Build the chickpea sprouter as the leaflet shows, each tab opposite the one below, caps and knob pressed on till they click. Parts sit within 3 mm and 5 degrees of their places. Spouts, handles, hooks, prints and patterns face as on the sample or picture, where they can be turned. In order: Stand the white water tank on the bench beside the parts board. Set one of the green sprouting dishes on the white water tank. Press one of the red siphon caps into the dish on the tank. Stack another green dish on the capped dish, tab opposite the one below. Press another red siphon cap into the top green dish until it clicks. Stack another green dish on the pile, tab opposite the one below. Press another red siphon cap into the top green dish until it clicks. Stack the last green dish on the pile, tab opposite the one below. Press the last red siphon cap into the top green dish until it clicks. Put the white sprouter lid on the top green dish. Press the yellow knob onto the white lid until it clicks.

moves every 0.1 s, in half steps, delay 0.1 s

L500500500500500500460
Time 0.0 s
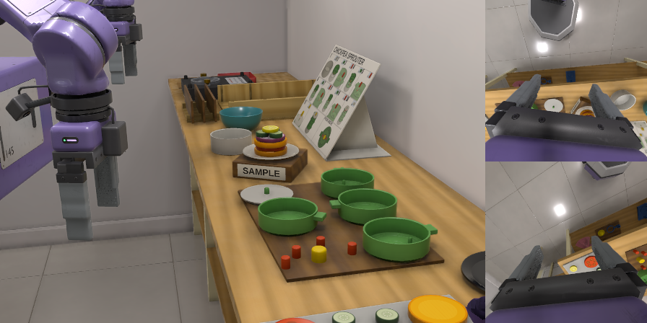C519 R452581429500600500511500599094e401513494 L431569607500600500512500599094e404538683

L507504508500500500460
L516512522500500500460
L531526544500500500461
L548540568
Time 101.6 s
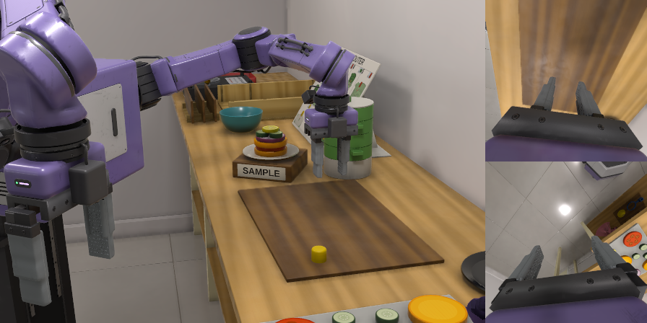C519 R454581393500600500540500592094e424513470 L541610543500600501598500521041e508555619

L463548364e511520383
L468550372
L472548394
L480546419
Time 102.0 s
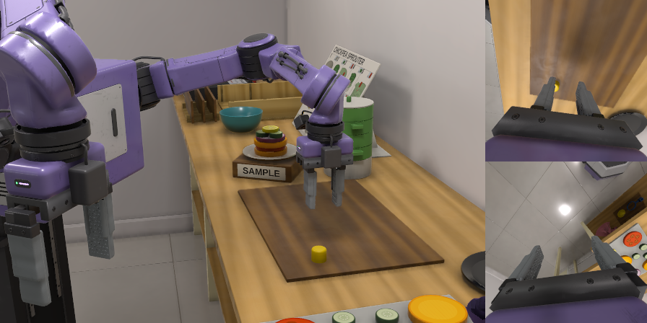C519 R454581393500600500540500592094e424513470 L535619518499600501598500521041e509559596

L488534451
L496524476
hold
hold
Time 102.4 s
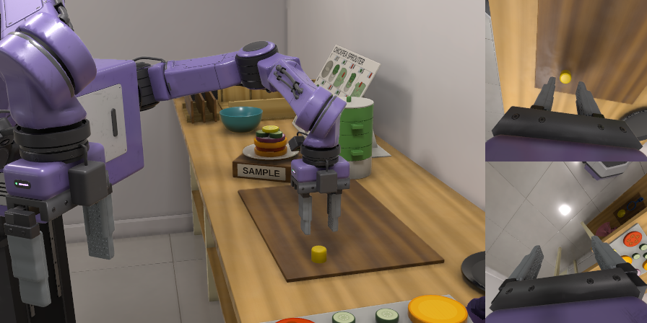C519 R454581392500600500540500592094e424513470 L533624510500600500598500521041e509561590

hold
hold
L498512500
L498528500
L498548500e504528498
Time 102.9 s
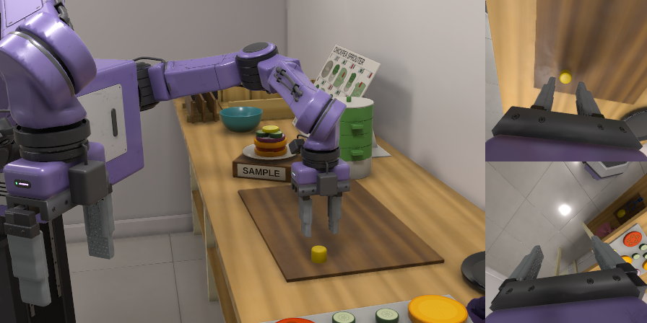C519 R454581393500600500540500592094e424513470 L533626510500600500598500521041e509561590

L500560500e504534498
L500556500e504532496
L500546500e502526500
L498526500e502514496
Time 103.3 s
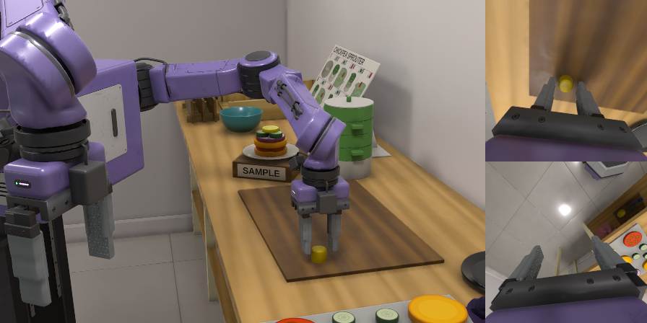C519 R454581393500600500540500592094e424513470 L533635510500600500598500521041e510566590

hold
L500504500
L500502500500500500460
hold
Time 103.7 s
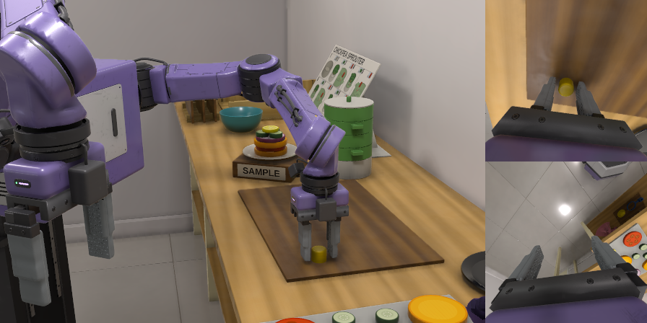C519 R454581393500600500540500592094e424513470 L532637510500600500598500521032e510567589

hold
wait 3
L500482502
L500464506
L506440526
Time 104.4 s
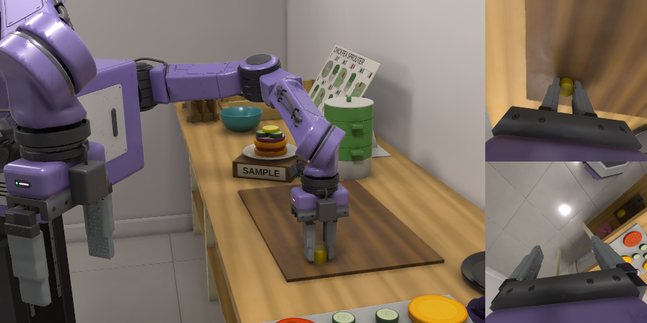C519 R454581393500600500540500592094e424513470 L532637510500600500598500521027e510567589

L514428549
L523426582e504464578
L528430606e502472598
L532438622e497478611
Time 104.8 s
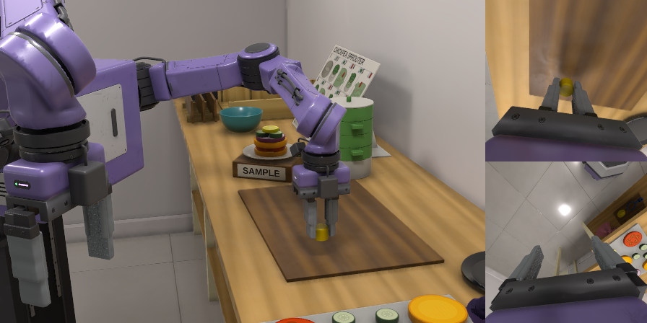C519 R454581392500600500540500592094e424513470 L535625518500600500598500521027e510560601

L534444630e491482611
L535450634e483486614
L535452634e477490610
L535452634e470492607
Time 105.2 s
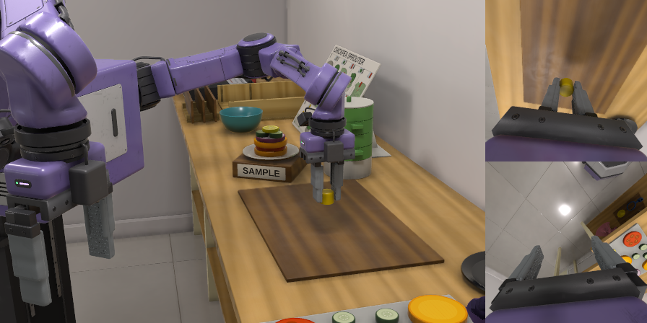C519 R454581393500600500540500592094e424513470 L540616539500600499598500521027e508558619

L535452634e468496597
L535452634e465500591
L535452636
L535452636
